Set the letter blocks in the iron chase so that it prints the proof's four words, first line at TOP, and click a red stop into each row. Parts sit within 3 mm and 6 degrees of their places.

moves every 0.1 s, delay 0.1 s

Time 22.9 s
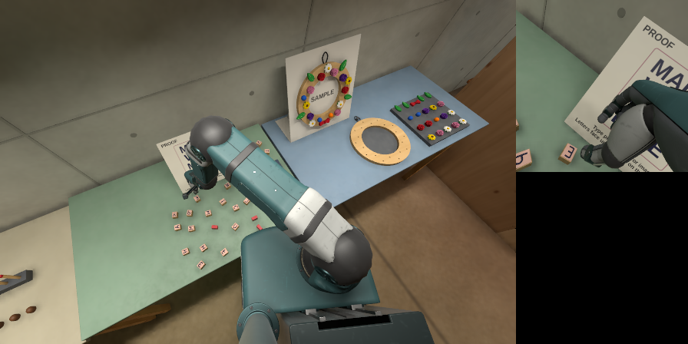C561 R425723356483598488443500582025t515519624i515574625m506543574e477588321

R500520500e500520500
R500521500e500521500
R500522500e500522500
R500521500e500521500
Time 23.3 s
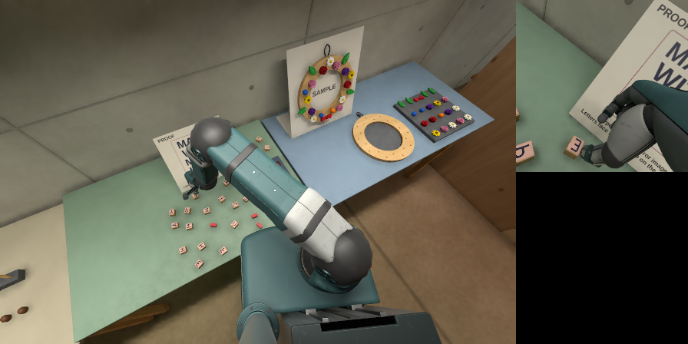C561 R425724355483598488443500582025t515519624i515574625m506543574e477589321

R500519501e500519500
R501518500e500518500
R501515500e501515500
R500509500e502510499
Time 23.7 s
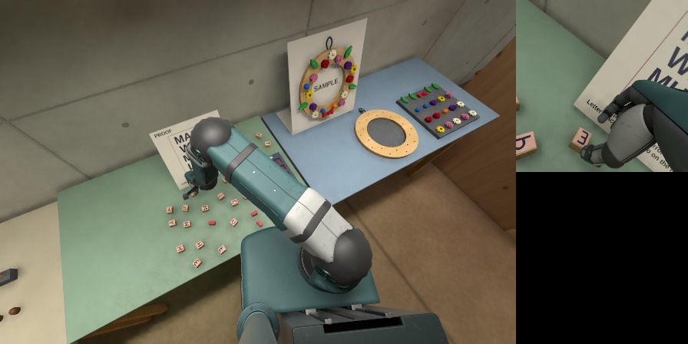C561 R425724355483598488443500582025t515519624i515574625m506543574e477590321

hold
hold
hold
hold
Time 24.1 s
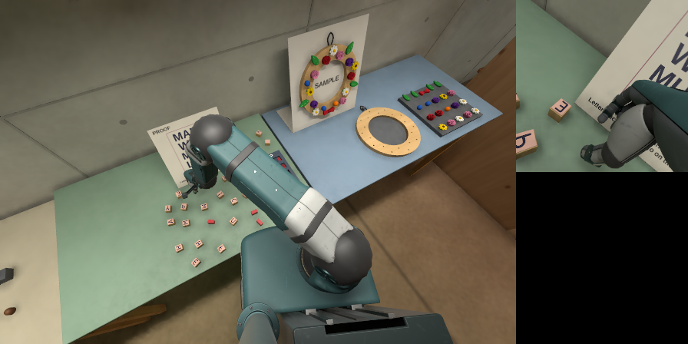C561 R425722356482598488443500582025t515519624i515574625m506543574e477588321

hold
R509494501499501498500
R521485503497503497500
R537472504495506495500
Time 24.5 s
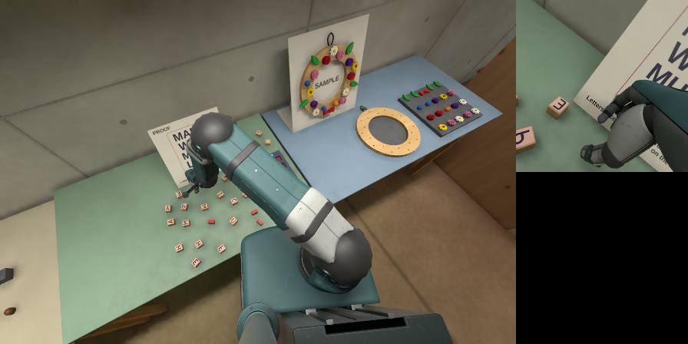C561 R428720356484598487444502583025t515519624i515574625m506543574e478587321

R550461505493508493500
R558454503492509491500
R561452500491509491500
R561453497490510491500
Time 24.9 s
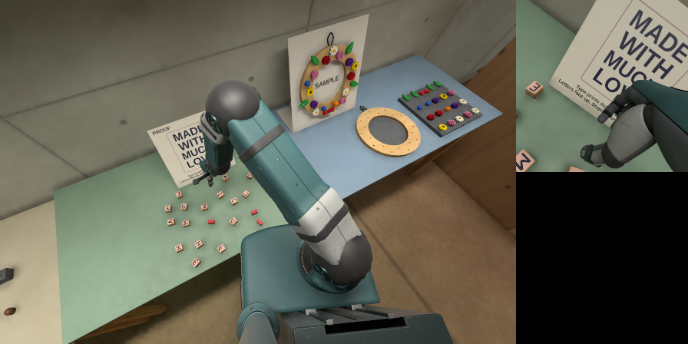C561 R450703357492597479455515588024t515519624i515574625m506544574e490569321

R560456494490510491500
R557466492490509492500
R551477491490509493500
R538488492492507494500
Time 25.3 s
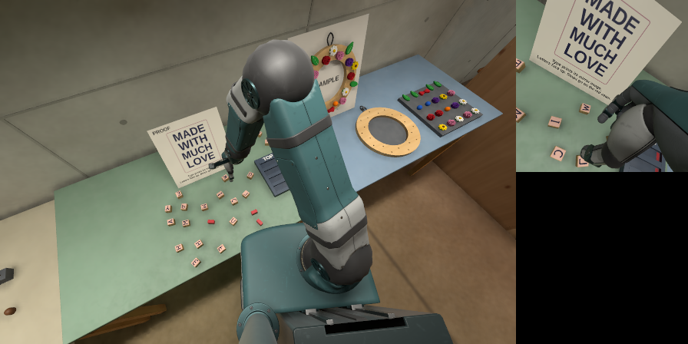C561 R474686353498594466471532590024t515519624i515574625m506544574e507549316

R525496495494504496500
R513500498
hold
hold
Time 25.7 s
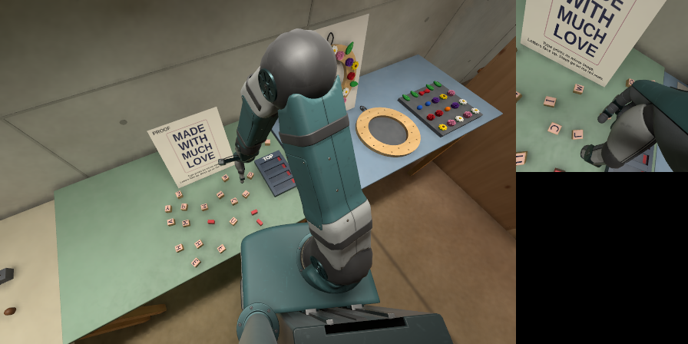C561 R483684351500592460478539589024t515519624i515574625m506544574e513545314

hold
B500500501
B498500506
B495500514
B492500524
